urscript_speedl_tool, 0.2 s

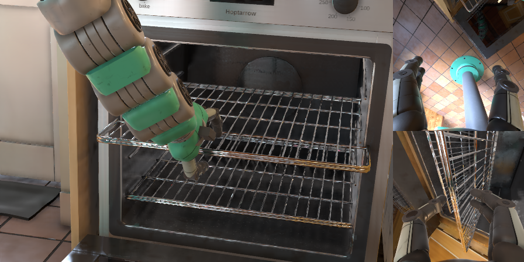R 31 377 1060, 32 52 79, 19 -85 48, 44, tips 0 -31 145, 12 30 146, -12 30 147. L -310 102 1062, 0 100 0, 51 0 -86, 126, tips 0 75 145, 12 -74 147, -12 -74 147. Camera 604, 1 31 95, 100 -4 0

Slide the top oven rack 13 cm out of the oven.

speedl(in_tool([0.001, -0.001, -0.141, 0.03, 0.00, 0.00]), a=5) # right
rq_move(126) # right
set_thumb([0.000, -0.018, 0.000]) # right
set_index([0.000, 0.017, 0.000]) # right
set_middle([0.000, 0.017, 0.000]) # right
speedl(in_tool([0.000, 0.000, 0.000, 0.00, 0.00, 0.00]), a=5) # left
rq_move(0) # left
set_thumb([0.000, 0.000, 0.000]) # left
set_index([0.000, 0.000, 0.000]) # left
set_middle([0.000, 0.000, 0.000]) # left
